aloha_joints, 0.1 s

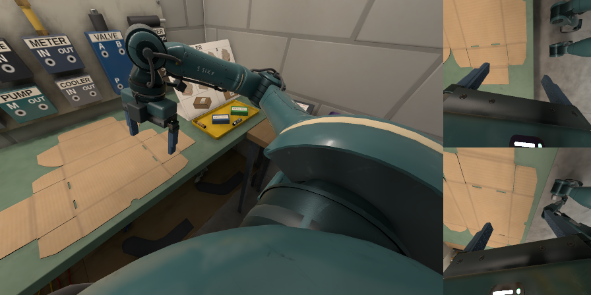R joints 84 48 -62 116 -86 99 -42, 421 -157 139, 13 20 -97, -93 -32 -20, 110. L joints 125 49 -111 116 -68 72 -48, 415 149 140, 13 -20 -97, -92 33 -19, 110. Torso joints 282. Base. Head -47 44. Camera 86 -62 394, 49 -53 -69, -74 -68 0
[2.183, 0.851, -1.940, 2.030, -1.191, 1.255, -0.834, 1.00, 1.466, 0.835, -1.084, 2.017, -1.505, 1.728, -0.741, 1.00, 0.282, 0.000, 0.000, 0.000, -0.829, 0.761]

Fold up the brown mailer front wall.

[2.182, 0.852, -1.940, 2.029, -1.191, 1.255, -0.835, 1.00, 1.465, 0.834, -1.085, 2.015, -1.505, 1.728, -0.742, 1.00, 0.282, 0.016, -0.022, -0.020, -0.829, 0.761]
